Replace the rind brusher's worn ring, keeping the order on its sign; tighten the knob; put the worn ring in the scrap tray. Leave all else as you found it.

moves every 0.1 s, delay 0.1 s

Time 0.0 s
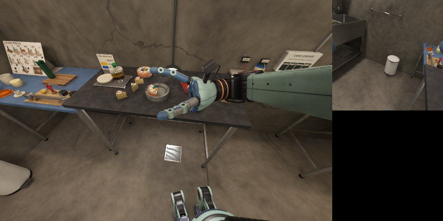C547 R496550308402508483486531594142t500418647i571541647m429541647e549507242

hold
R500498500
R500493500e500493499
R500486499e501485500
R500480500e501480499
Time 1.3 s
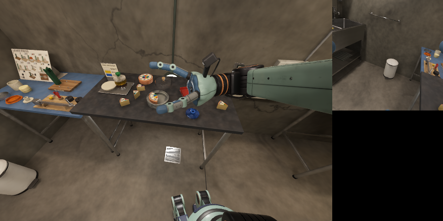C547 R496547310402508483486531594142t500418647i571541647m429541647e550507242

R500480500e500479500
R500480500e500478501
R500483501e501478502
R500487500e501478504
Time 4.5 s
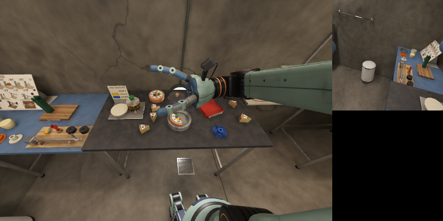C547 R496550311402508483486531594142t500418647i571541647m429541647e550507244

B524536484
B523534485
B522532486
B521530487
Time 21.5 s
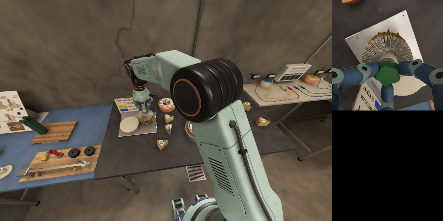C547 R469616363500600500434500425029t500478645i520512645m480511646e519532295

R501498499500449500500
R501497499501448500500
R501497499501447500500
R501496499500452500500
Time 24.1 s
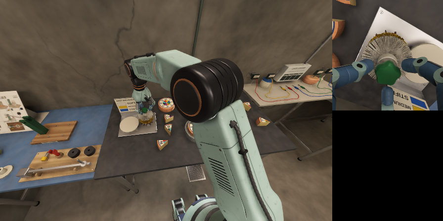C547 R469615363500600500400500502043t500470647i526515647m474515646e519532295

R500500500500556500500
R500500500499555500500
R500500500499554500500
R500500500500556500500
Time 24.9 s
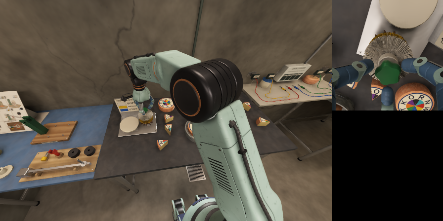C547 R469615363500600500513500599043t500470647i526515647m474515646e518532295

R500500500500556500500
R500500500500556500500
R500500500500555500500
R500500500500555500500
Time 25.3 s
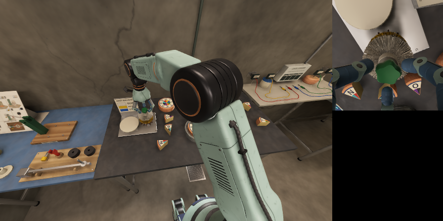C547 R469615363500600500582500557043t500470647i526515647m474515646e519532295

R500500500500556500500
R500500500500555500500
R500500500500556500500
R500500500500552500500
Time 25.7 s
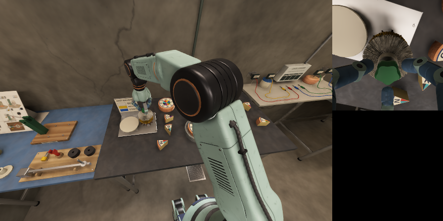C547 R469615363500600500595500468043t500470647i526515647m474515646e519532295

R500500500500533500500
hold
hold
hold
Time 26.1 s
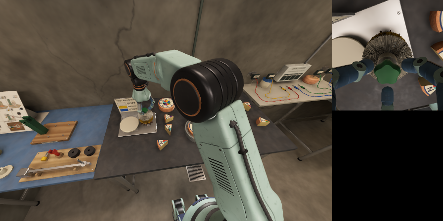C547 R469615363500600500575500434043t500470647i526515647m474515646e519532295

R500500500500500500500
Rt500505500i495497500m504498500
hold
Rt500505500i495497500m504498500
R500501500i495498500m504498500
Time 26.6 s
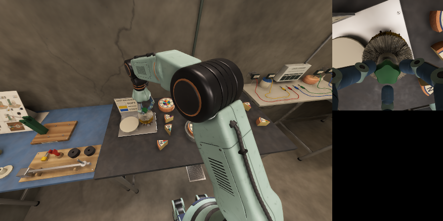C547 R469615363500600500575500433035t500474647i522512647m478513646e519532295

Rt500501499i499499499m502499500
Rt500511495i486492493m512493494
R500500500500496500500t500521490i474485484m524486486
R500500500500478500500
R500499500500459500500i476485486m522488487
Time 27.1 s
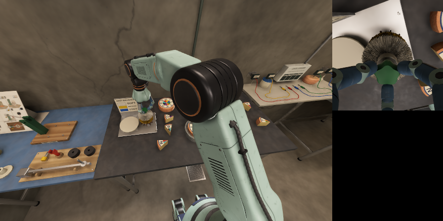C547 R469616363500600500579500439030t500476646i519512646m480511645e519532295

R500499500500450500500
R500499500500449500500t500522489i474482483m526487484
R500499500500448500500t500525488i471481480m529485482
R500499499500448500500t500527485i469479476m531483478
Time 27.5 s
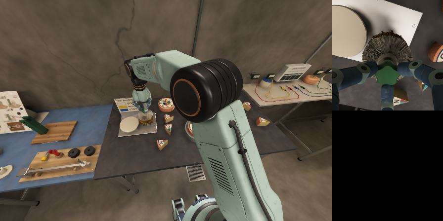C547 R469616363500600500600500508029t500477646i519512646m481511645e518532295

R500499499500448500500
R500499500500448500500t500526486i469479477m530483479
R500499500500449500500
R500499500500448500500
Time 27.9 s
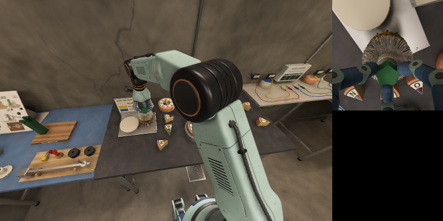C547 R469616363500600500572500569029t500477645i519512646m481511645e518532295

R500499499500448500500
R500499499500449501500
R500499499500448500500
R500499499500448500500
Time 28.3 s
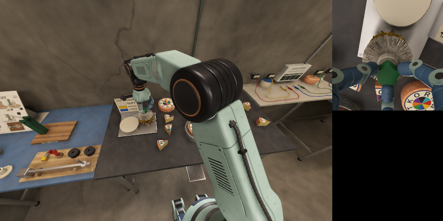C547 R469616363500600500503500600029t500477645i519512646m481511645e519532295

R500499499500448500500t500525487i470478477
R500499499500448500500
R500499499500447500500
R500499499500448500500
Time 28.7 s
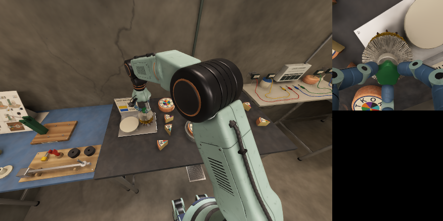C547 R469616363500600500431500572029t500477645i519512646m481511645e519532295

R500499499500449500500
R500499499500449500500
R500499499500449500500
R500499499500448500500
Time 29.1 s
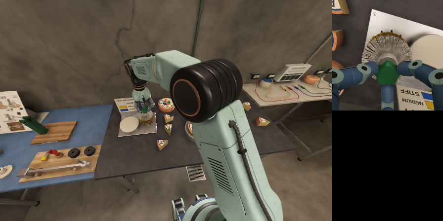C547 R469616363500600500400500493029t500477645i519512646m481511645e518532295

R500499499500448500500i470477477m530484479
R501499499500449500500
R501499499500448500500
R501499499500447500500
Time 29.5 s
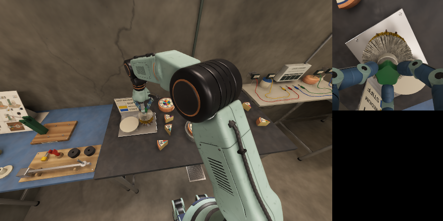C547 R469616363500600500433500425029t500477646i519512646m481511645e518532295

R501498499500448501500
R501498500500448501500
R501497500501448500500
R500496500501451500500
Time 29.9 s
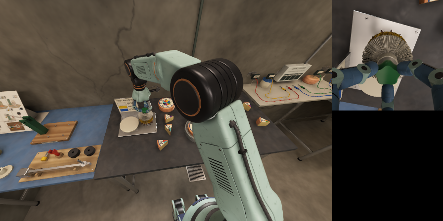C547 R469615363500600500505500400029t500477646i519512646m481511645e519532295

R500496500500469500500
R501497500500489500500
hold
Ri471477477m529484480
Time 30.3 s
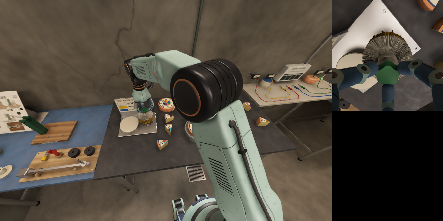C547 R469615363500600500542500409029t500477646i520512646m481511645e519532295

Rt500520491i476483485m523487487
R500498500t500507497i492493496m508495496
R500499500t500499500i501500500m499500500
Rt500497500i502501500m497501500
Rt500496500i503502500m497502500
hold
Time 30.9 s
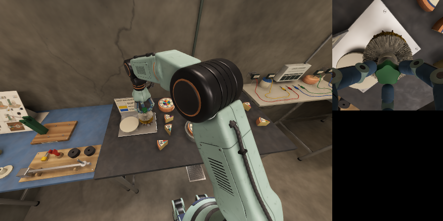C547 R469615363500600500542500409035t500474646i522513647m479512646e518532295

R500500500500504500500t500499500
R500501500500523500500t500499500i502501500m498501500
R500501500500544500500t500499500i502501500m498501500
R500500500500553500500m497501501
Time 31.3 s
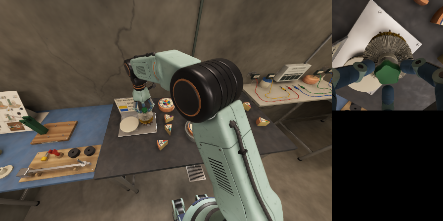C547 R469615363500600500508500400040t500472646i524515647m476514646e518532295

R500500500500555500500t500499501
R500500500499556500500
R500500500499555500500t500499500
R500500500500555500500
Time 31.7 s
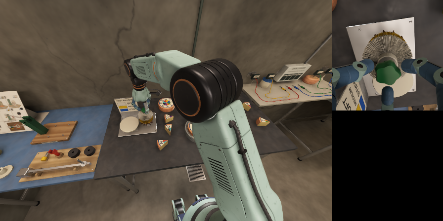C547 R469615363500600500439500421042t500471647i525515647m475514647e518532295

R500500499500555500500
R500500499500555500500
R500500500500555500500
R500500501500555500500
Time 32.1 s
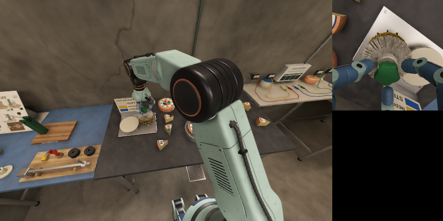C547 R469615363500600500400500502043t500470646i525515647m475514647e519532295

R500500500500556500500
R500500500500556500500
R500499500500555501500
R500500500500556501500
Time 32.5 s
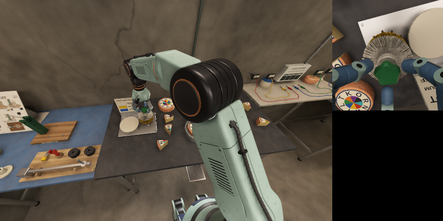C547 R469615363500600500435500576043t500470646i525515647m475514647e519532295

R500500500499555500500
R500500500499555500500
R500500500500555500500
R501500500500556500500
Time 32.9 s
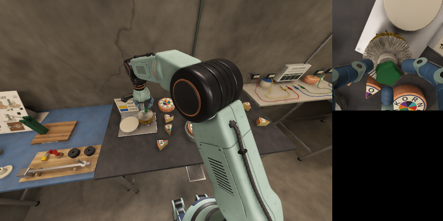C547 R469615363500600500512500599043t500470646i525515647m475514647e519532295

R500500500500556500500
R500500500500555500500
R500500500500555500500
R500500500500556500500
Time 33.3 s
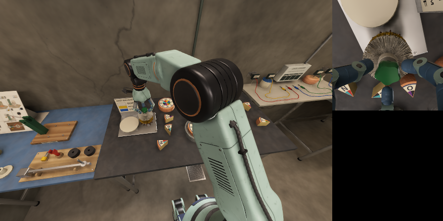C547 R469615363500600500576500565043t500470646i525515647m475514647e519532295

R500500500500555500500
R500500500500556500500
R500499500500556500500
R500499500500555500500
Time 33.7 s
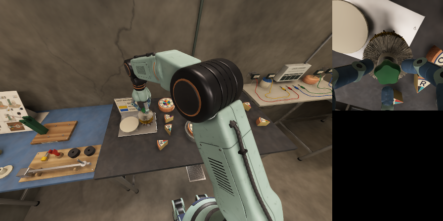C547 R469615363500600500598500478043t500470646i525515647m475514647e519532295

R500500500500552500500
R500500500500533500500
hold
hold
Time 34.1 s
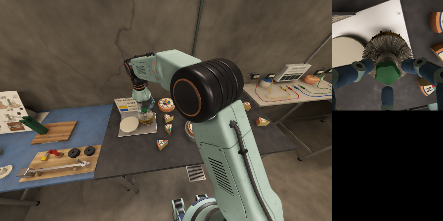C547 R469615363500600500575500434043t500470646i525515647m475514647e519532295

R500500500500500500500
hold
Rt500504500i496497500m505498500
R500501500
Rt500504500i496497500m505497500
R500501500t500504500i496498500m504497500
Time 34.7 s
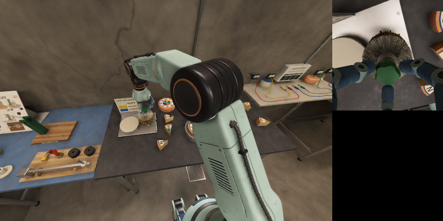C547 R469615363500600500575500434036t500473646i522513647m478513647e519532295

Rt500502500m500499500
Rt500509496i487493494m513492493
R500500500500496500500t500520491i475486485m526485484
R500500500500477500500t500526486i469482478m533481477
R500500500500456500500i469482478
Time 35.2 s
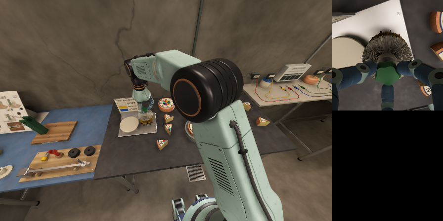C547 R469615363500600500579500439030t500476646i519511646m480511646e519532295

R499499500500446500500t500526486m532481477
R499499500500445500500i469482478
R500499499500445500500
R500499499500444500500
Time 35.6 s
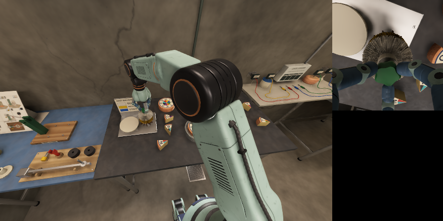C547 R469615363500600500599500513029t500477645i519511646m481512646e518532295

R500499499500443500500
R500499499500444501500
R500499499500445501500
R500499499500444500500
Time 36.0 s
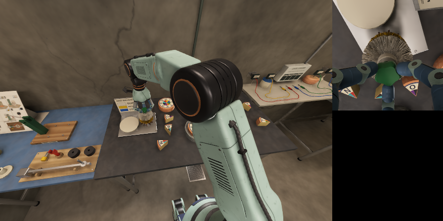C547 R469615363500600500565500576029t500477645i519511646m481512646e519532295

R500499499500444500500
R500499499500444500500
R500499499500444500500
R500499499500445500500
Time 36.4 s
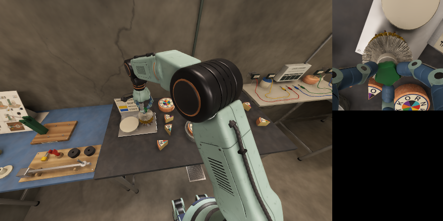C547 R469615363500600500486500599029t500477645i519511646m481512646e519532295

R501499499500444500500
R501499499500444500500
R500499500500444500500
R500499500500444500500
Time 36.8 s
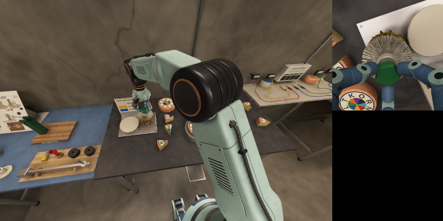C547 R469615363500600500411500547029t500477645i519511646m481512646e519532295

R501499500500445500500
R501499500500445500500
R500499500500445500500
R500499500500444500500
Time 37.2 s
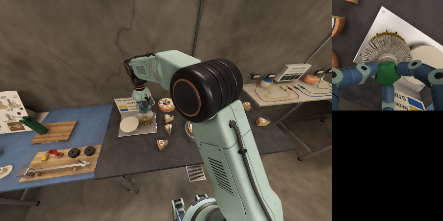C547 R469615363500600500406500466029t500477645i519511646m481512646e519532295

R500499500500445500500
R500499500501444500500
R500498500501445500500
R500498500500444500500
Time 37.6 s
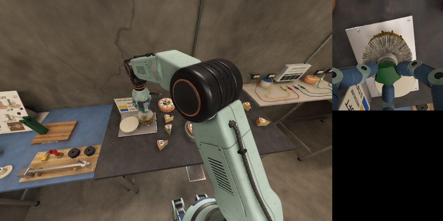C547 R469615363500600500462500407029t500477645i519511646m481512646e519532295

R500497500500444500500
R500496500500448500500
R500497500500468500500i469481477m532479476
hold
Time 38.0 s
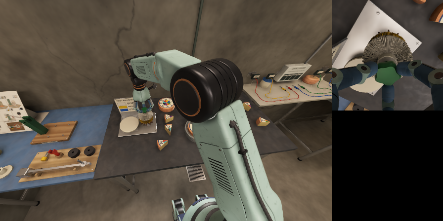C547 R469615363500600500537500407029t500477645i519511646m481512646e519532295

hold
hold
R500498500t500513495i483489491m518489491
R500499500t500499500i499500500m501500500
R500499500500499500500t500498500i502501500m498501500
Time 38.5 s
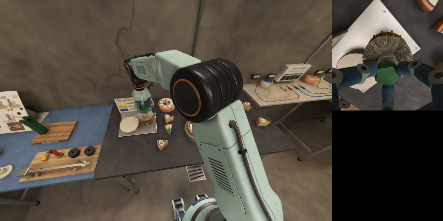C547 R469615363500600500541500409030t500476646i519511646m480512646e519532295

Rt500496500i503502500m497502500
R500500500500500500500
R500500499500504500500
R500501499500523500500t500501500i503501500m498501500
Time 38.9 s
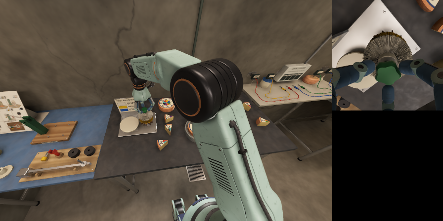C547 R469615363500600500541500409037t500472646i522513646m478514646e519532295

R500501500500544500500t500499500i503501500m497501500
R500500500500554500500i503501500
R500500500500556500500t500498501
R500500500500556500500
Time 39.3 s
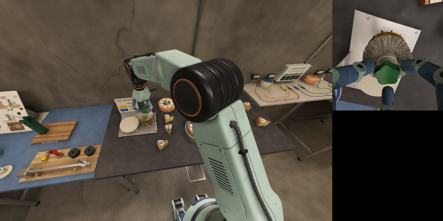C547 R469615363500600500478500402041t500472646i525514646m475515646e519532295

R500500500500556500500
R500500500500556500500
R500500500499556500500
R500500500499555500500
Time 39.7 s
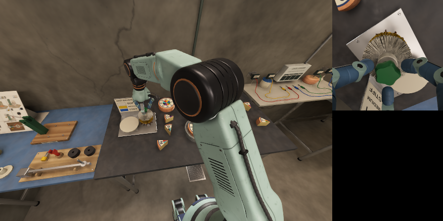C547 R469615363500600500413500451043t500471647i525514646m475515646e519532295

R500500500500556500500
R500500500500556500500
R500500500500555500500
R500500500500555500500
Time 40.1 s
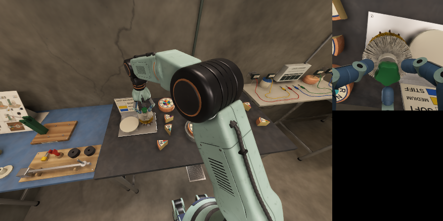C547 R469615363500600500409500542043t500471647i525514646m475515646e519532295

R500500500500556500500
R500499500500556500500
R500500500500555500500
R500500500500555501500
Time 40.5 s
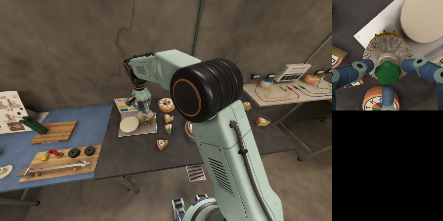C547 R469615363500600500471500596043t500471647i525514646m475515646e518532295

R500500500500552501500
R500500500500533500500
R500500500500511500500
hold
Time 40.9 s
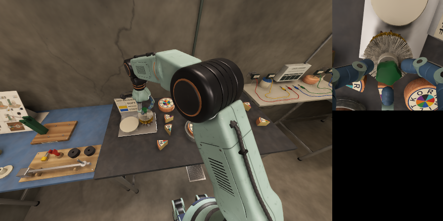C547 R469615363500600500520500598043t500471647i525514646m475515646e519532295

R500500500500500500500
R500500500
Rt500505500i496498500m504497500
R500500500
R500501500t500505500
